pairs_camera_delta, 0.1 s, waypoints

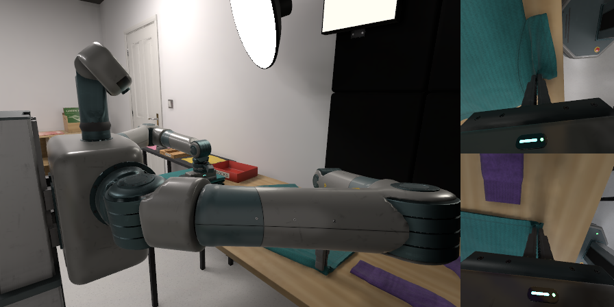R 270 328 771, -1 98 22, -76 14 -64, 5. L -123 233 1115, -1 98 22, -76 14 -64, 4. Base. Camera 512, 0 -97 -22

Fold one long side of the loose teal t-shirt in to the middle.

R: position x=+5 y=-14 z=+2 rotation rx=+0.4 ry=-0.3 rz=-0.2 grip=+1 | L: position x=+13 y=-31 z=+4 rotation rx=+0.1 ry=+0.3 rz=-0.4 grip=+1 | base forward=+0 left=+0 turn_left=+0.0
